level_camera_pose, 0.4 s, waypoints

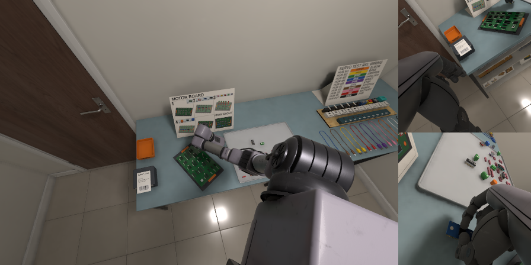R 124 906 421, 0 100 0, 100 0 -9, 0, tips 16 36 108, 22 56 110, 5 43 67, -11 40 59, -27 37 54. L -290 566 -237, 18 97 -17, 14 -20 -97, 96, tips 15 12 123, 26 -105 124, 5 -106 125, -16 -106 122, -40 -102 103. Base. Head -64 60. Camera 935, 0 87 50, 100 0 0
R531726355500600500600500491000t500500500i500500500m500500500r500500500l500500500 L428641191518597483514480403096t500500500i500500500m500500500r500500500l500500500 B500500500 E500500

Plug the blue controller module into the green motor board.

R523716353499600499600501491000t501513494i499488493m500500496r500501498l500501498 L427641191 E502500
